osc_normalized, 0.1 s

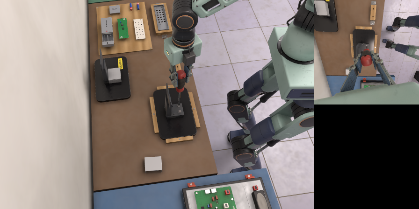R 445 123 1002, -1 0 -100, -90 -44 1, 31. Base. Camera 497 722 1809, 3 -52 -85, -100 -2 -2

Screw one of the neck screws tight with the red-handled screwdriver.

[-0.002, 0.000, 0.001, -0.001, 0.000, 0.342, 1.00, 0.000, 0.000, 0.000]
